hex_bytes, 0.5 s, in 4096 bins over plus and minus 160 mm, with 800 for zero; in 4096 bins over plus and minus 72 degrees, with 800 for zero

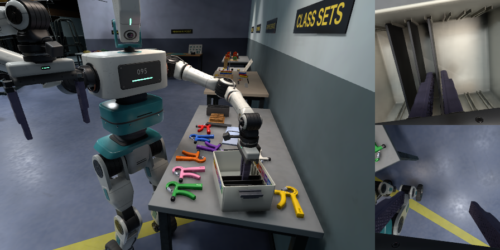R -343 220 506, 0 100 0, -70 0 -72, 128. L 227 552 696, 0 100 1, -3 -1 100, 15. Base. Camera 606, 0 40 92, 100 1 0

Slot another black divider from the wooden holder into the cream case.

80080080080080080000080280175D800800800E27800800800
